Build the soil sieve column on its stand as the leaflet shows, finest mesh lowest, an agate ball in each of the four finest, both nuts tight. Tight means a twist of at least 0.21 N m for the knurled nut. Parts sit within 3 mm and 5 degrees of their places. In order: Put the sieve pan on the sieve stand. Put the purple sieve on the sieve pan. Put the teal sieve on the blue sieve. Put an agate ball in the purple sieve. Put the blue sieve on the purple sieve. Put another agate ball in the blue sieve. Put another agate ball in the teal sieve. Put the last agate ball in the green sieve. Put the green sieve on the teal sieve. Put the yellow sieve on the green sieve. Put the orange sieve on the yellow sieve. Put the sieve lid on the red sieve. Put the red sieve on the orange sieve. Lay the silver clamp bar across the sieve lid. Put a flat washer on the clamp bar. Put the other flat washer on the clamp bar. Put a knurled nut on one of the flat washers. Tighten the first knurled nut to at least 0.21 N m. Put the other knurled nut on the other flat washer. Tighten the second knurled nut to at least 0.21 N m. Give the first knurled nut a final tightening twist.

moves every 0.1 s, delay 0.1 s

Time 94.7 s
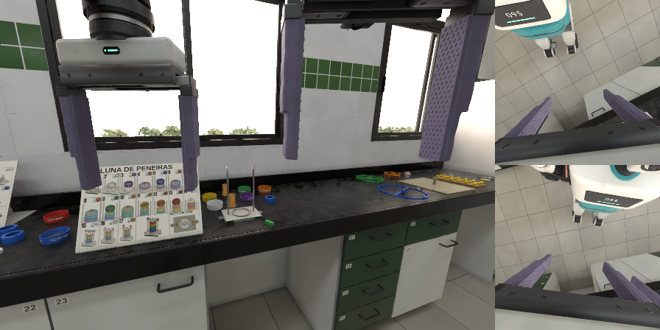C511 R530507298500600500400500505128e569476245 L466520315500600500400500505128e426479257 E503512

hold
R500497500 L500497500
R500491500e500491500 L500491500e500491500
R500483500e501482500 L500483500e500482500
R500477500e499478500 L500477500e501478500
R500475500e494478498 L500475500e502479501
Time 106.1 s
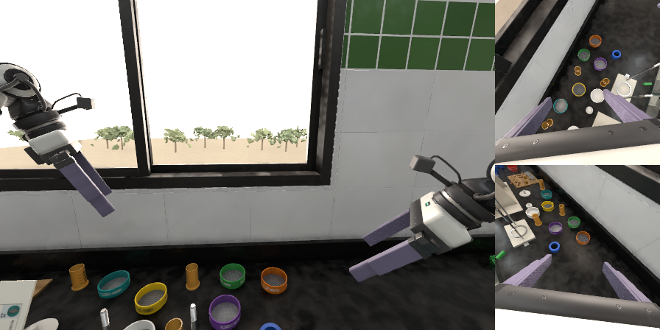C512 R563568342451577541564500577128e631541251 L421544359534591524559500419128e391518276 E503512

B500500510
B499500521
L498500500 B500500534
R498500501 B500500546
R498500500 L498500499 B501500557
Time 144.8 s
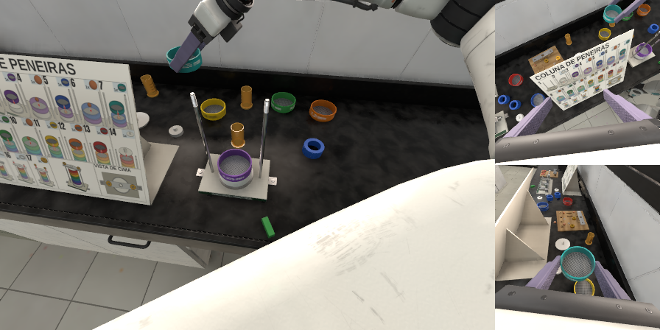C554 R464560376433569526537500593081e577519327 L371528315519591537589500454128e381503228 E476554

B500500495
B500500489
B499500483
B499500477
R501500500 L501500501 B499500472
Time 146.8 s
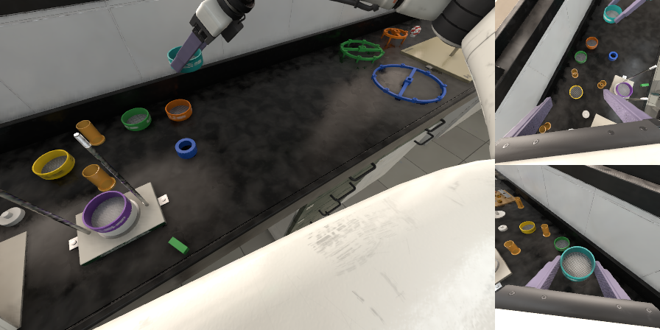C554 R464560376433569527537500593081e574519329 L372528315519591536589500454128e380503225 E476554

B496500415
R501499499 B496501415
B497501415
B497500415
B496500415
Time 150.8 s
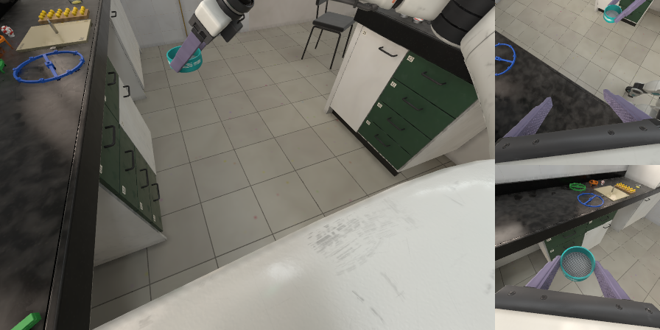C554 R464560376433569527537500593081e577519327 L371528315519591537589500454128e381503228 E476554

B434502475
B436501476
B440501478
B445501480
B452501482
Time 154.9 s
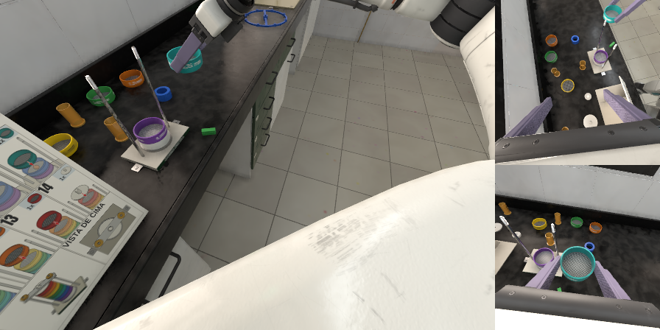C554 R465560376433569526536500593081e578519326 L372529316519591536588500453128e381503229 E476554

E595472
E622464
E640459
E646457
E641458
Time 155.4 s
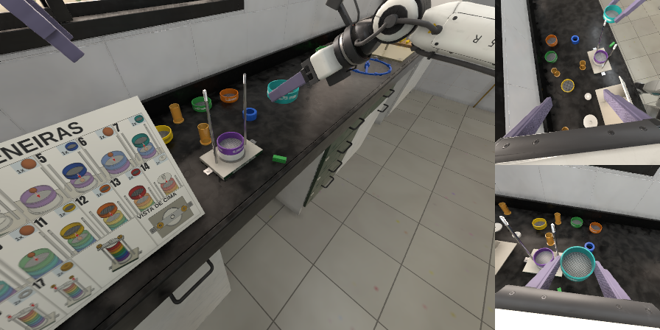C546 R538563374454569555577500564081e613522276 L427531366535591523555500417128e393506286 E505546

E623464
E595472
E559483
hold
hold
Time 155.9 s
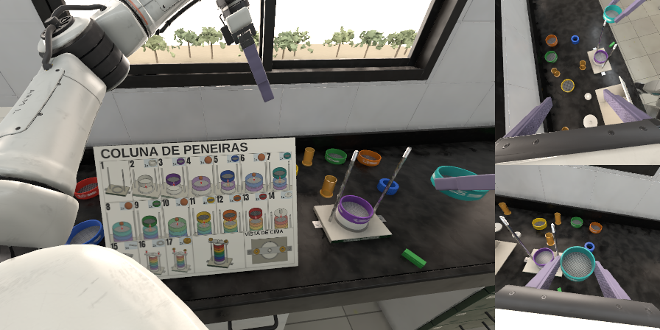C535 R614566324495569572600500507081e618526201 L520535382541591498496500400128e445509336 E541535

hold
hold
hold
hold
R512505502 L492508502500497500500
R525511505 L482516506500493500460
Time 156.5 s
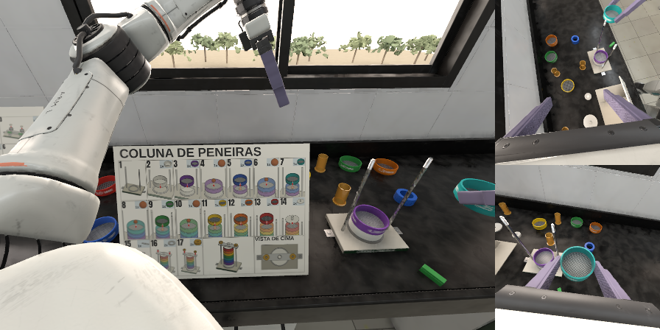C534 R618567320498569572600500503081e617526196 L526535381541591497493500400128e449509338 E543535

R536517508 L471525510500489500460
R544520509 L464531511500486500460
R549522509 L460533511500485500500
R547520509 L459533511500485500500
R539517508 L458533511499485500460
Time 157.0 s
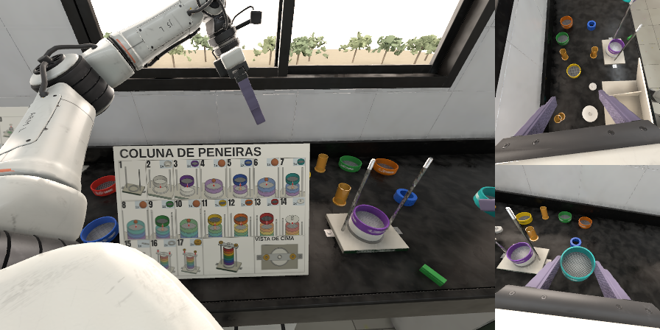C534 R641577324496569572600501504081e616534204 L508550387541591507516501401094e430519338 E543535

R529513506 L457532511499484500460
R516507503 L455530510500484500460
L455529508500485500460
L454527507500485500469
L453526507500484499500
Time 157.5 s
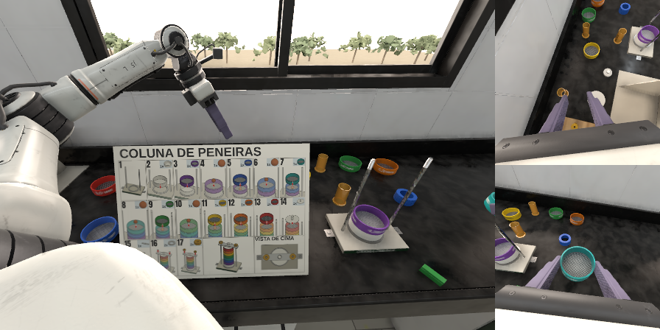C534 R651581326497569572600500503081e614539213 L484567392538591519545500410048e411532331 E543535

L451525505500484499500
L451523504501484499500
L451523503502484499500
L452524502502484499500e478523471
L452525502502484498500e482523473
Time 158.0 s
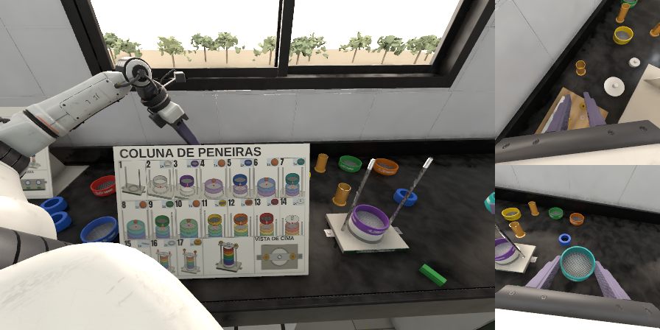C534 R651581325497569572600500503081e614539213 L457581395532589532570500428032e395543317 E543535

L452525502502484498500e484521472
L451526501502483499500
L452526502503483499500
L452526502503483499500
L454524501503484499500e492514475
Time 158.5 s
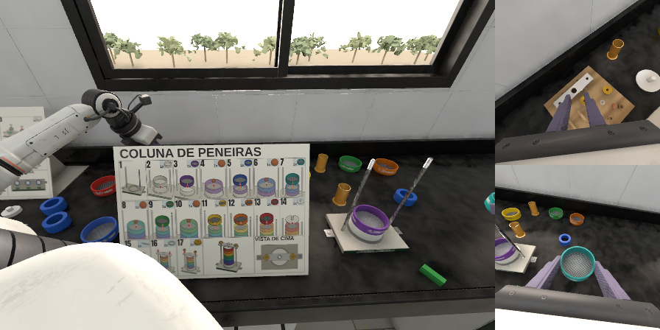C534 R651581326497569572600500503081e614539213 L431595396523587544588500453032e386554301 E543535

L464519500502488499500
L475514500502492499500
L487507501501495500500
L496502500
hold
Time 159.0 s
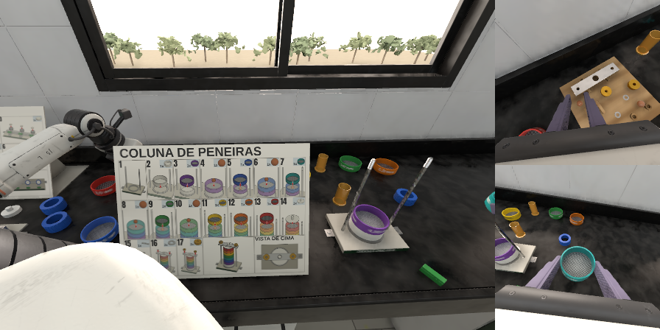C534 R651581325498569572600500503081e614538213 L417602397517585550595500469032e383558292 E543535

hold
L501512500500500500496
L502523499
L501524499e501506497
L501518500
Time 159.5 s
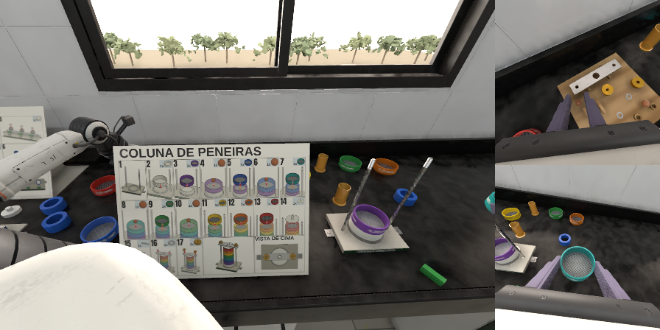C534 R651581325498569572600500503081e614539213 L417609396516585550595500469030e383558291 E543535

L501510500
hold
hold
L500500499500500500496
hold
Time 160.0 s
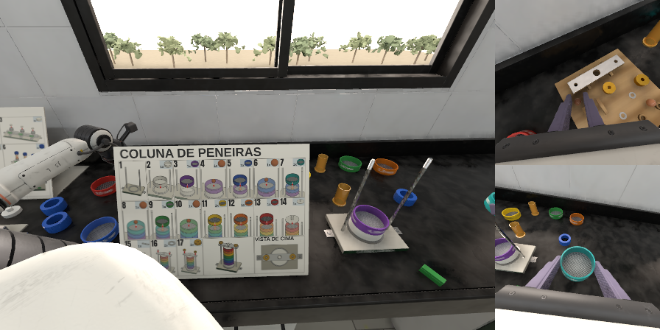C534 R651582326498569572600500503081e614539213 L417612397516585551595500469024e383560291 E543535

L500500500500500500496
hold
L500500500500500500496
hold
L500500500500500500496
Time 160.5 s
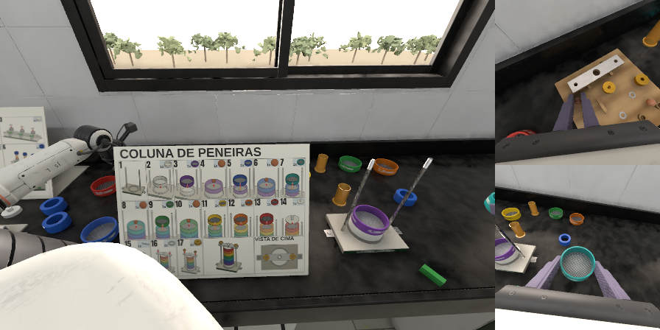C534 R651582325498569572600500503081e614539213 L417612396516585551595500469017e383560291 E543535

hold
L500500500500500500496
L500500500500500500505
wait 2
L500488501
L500476501
L505472500499501500500e501495507
L513475499497502501500e502494511
L526474500495503502500e506487524
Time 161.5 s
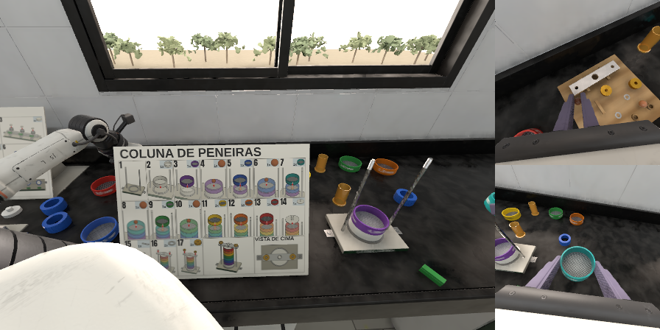C534 R651581326498569572600500503081e614539213 L418604396517585550595500469016e383559292 E543535

L539474500493504503500e510482533
L547474500492506503500e515478539
L548476500491506503500e519478540
L548477499491505503500
L549478498492505503500
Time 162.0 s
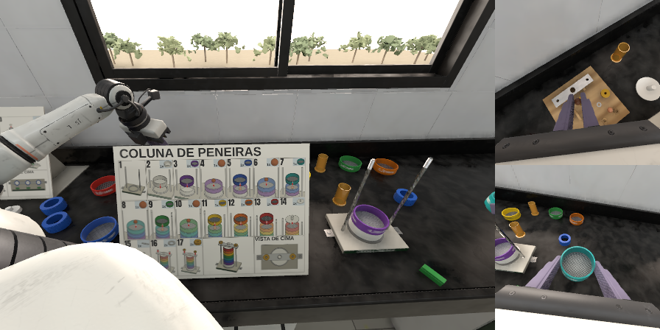C534 R651581326498569572600500503081e614538213 L439590396516591537592500461016e390549309 E543535

L549479497494505503500
L549479495495504503500
L549480493495502502500
L550480491496501501500
L550480489
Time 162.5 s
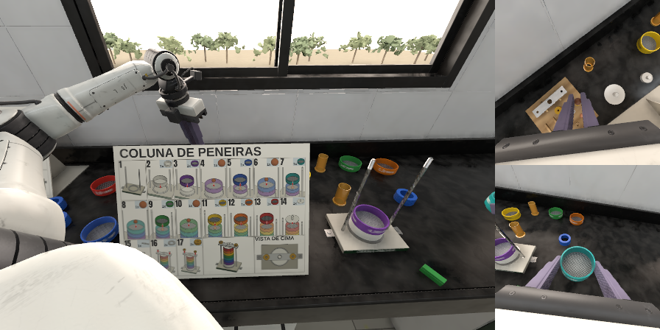C534 R651581326498569572600500503081e614538213 L465578393513596525589500454016e405536327 E543535

L549481488499500500500e529480517
L549482486500499500500e530479515
L549482485501497499500e531479513
L548483483501497499500
L548483482501496499500
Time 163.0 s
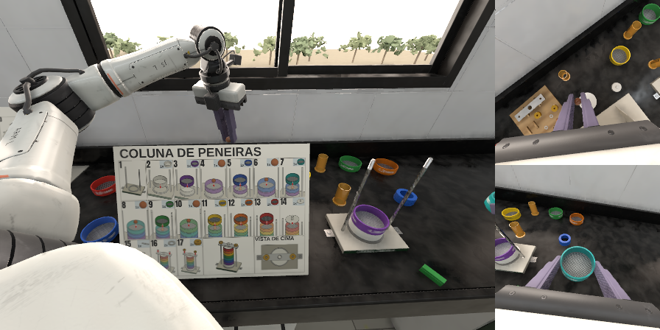C534 R651581326498569572600500503081e614539213 L492568386511597524590500456016e421525336 E543535

L548483481502495499500
L548484480502495499500
L547484479502495498500
L547485478502495498500
L546485478502494499500
